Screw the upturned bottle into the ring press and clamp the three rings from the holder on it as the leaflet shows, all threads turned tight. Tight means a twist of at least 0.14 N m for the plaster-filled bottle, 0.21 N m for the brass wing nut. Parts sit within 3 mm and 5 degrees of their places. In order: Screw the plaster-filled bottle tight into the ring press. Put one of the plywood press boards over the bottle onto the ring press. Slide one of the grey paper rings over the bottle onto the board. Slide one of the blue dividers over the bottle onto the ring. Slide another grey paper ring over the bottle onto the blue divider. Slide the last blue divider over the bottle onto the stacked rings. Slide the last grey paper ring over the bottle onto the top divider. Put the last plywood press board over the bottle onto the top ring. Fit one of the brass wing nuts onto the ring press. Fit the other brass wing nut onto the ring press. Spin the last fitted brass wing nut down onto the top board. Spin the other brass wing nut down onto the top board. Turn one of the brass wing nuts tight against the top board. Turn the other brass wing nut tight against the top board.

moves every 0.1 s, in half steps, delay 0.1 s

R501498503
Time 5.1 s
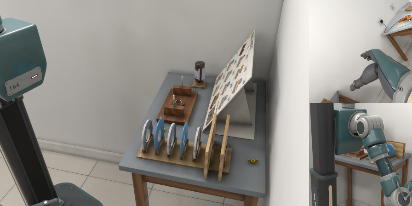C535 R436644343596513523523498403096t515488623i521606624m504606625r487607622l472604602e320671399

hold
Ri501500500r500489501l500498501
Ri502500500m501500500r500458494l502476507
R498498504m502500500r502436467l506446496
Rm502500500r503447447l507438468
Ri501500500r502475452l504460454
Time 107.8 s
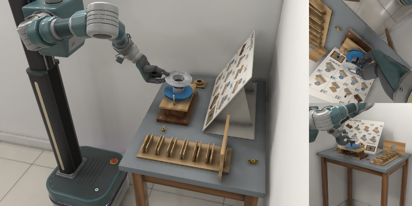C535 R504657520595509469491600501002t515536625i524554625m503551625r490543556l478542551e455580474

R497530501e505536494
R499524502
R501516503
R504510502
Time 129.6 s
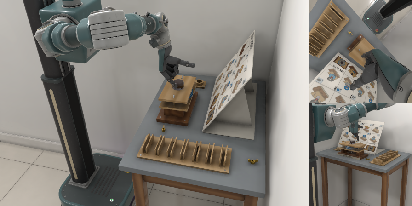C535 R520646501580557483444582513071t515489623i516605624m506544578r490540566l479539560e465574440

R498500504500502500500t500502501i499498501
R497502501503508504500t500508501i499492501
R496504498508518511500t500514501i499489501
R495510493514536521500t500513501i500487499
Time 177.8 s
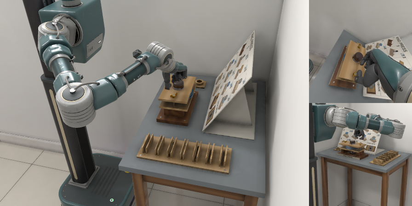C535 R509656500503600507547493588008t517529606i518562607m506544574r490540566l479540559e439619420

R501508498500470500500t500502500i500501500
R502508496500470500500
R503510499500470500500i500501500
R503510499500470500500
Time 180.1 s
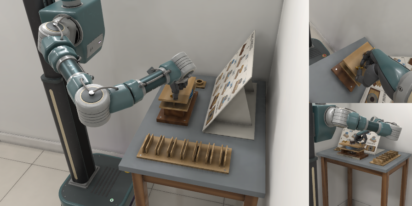C535 R511667497499600506498494600006t518532607i518563608m506544574r490540566l478539560e448624426

R499504502500538500500
R497498501498560499500
R497500501498574499500
R497498501499576497500
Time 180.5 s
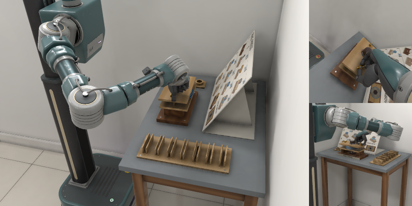C535 R511669497500600505523495597006t518532607i518563608m506544574r490540566l478539560e443623423

R497500501501576498500
R497498501500576500500
R496500503500576500500
R498500504498574499500
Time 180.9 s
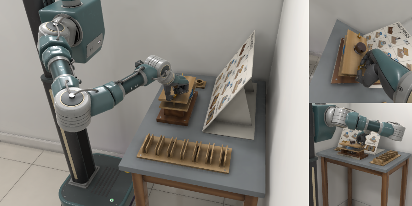C535 R511669496504600504568495573007t517532607i518563608m506544574r490540566l478539560e435622419

R499498502501564498500
R499498502501552498500
R499498502500546500500
R499500502497544501500t501500499
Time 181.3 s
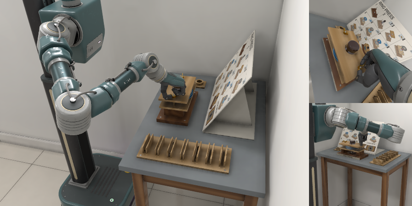C535 R511668496506600502593494536007t517531607i518563608m506544574r490540566l478539560e435626420

R499500502498542499500i499499500e522512514
R498500504498542499500
R497498501500544500500t502501499
R497500501499542502500t503501499
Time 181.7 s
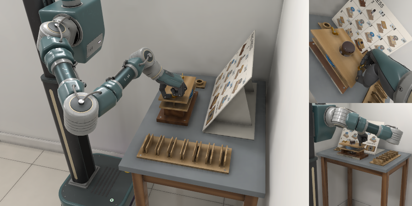C535 R510669496506600500599494508007t516531606i518563608m506544574r490540566l478539560e440629423

R497500501500532500500
R497500501498522499500t504502499
R497500501500516500500i500498499
R499500502499514502500
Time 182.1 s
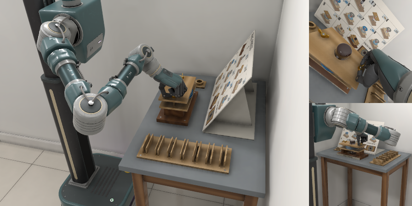C535 R510669496506600499599493485007t516531606i518563608m506544574r490540566l478539560e444633427

R499498502499514502500t504502499
R497498501498514499500
R497498501500516500500
R496498503500516500500
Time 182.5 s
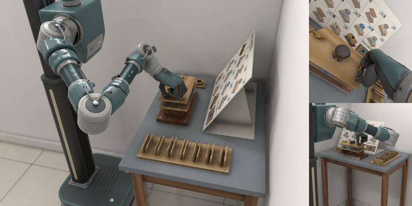C535 R510669496506600498597494476007t517531606i518563608m506544574r490540566l478539560e447634429

R499498502500516500500
R499498502498514499500t505503499
R497498501500514500500
R497498501500516500500
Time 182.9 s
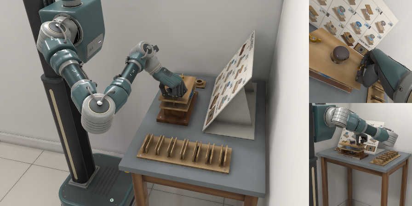C535 R510669496506600497594494467007t517531606i518563608m506544574r490540566l478539560e449636431

R496500503500516500500
R498498504497516501500
R498498504500516500500i500497499
R499498502500516500500t505504499e513500509
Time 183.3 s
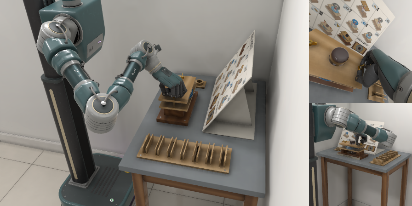C535 R510669496505600496590494458007t517531606i518563608m506544574r490540566l478539560e451637434

R496498503500514500500
R496498503497516501500
R496500503500526500500
R498500504500536500500e532496526
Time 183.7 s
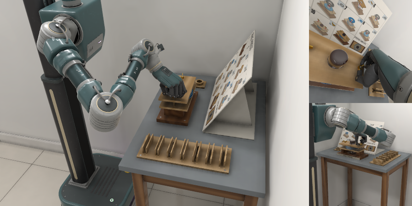C535 R510669496505600496586494449007t517531607i518563608m506544574r490540566l478539560e454638436

R498500504500532500500e537470515
R498500504497522501500i499496499e535450502
R496500503500516500500t505504498e527452500
R496500503500516500500e526454502
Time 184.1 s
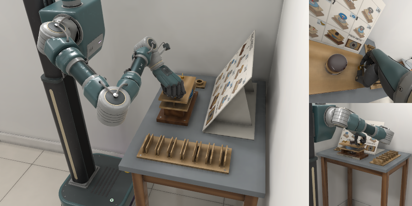C535 R510669496504600495575493434007t517531607i518563608m506544574r490540566l478539560e460634439

R496500503500516500500e523460503
R496500503499518502500e526456507
R496500503499526502500e534442513
R496500503499536502500i500496498e541432521
